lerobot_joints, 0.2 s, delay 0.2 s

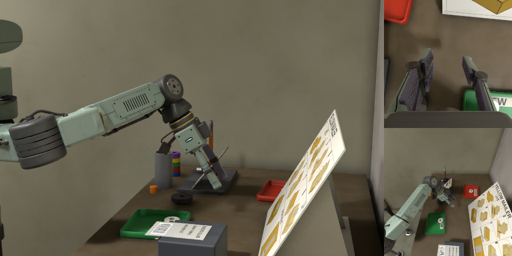R joints 44 99 -76 113 -102 83 -122, 770 132 910, 49 11 -86, 22 -97 0, 47. Torso joints 577. Base. Camera 1170 -1225 1313, -32 93 -19, 95 32 0
{"j1.pos": 43.8, "j2.pos": 98.7, "j3.pos": -76.3, "j4.pos": 113.4, "j5.pos": -102.2, "j6.pos": 83.0, "j7.pos": -121.6, "grip.pos": 39, "t1.pos": 577.2, "forward.pos": 0.0, "left.pos": 0.0, "turn_left.pos": 0.0}

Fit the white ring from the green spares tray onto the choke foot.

{"j1.pos": 58.9, "j2.pos": 97.2, "j3.pos": -71.7, "j4.pos": 125.5, "j5.pos": -98.1, "j6.pos": 83.9, "j7.pos": -123.8, "grip.pos": 39, "t1.pos": 577.3, "forward.pos": 0.0, "left.pos": 0.0, "turn_left.pos": 0.0}
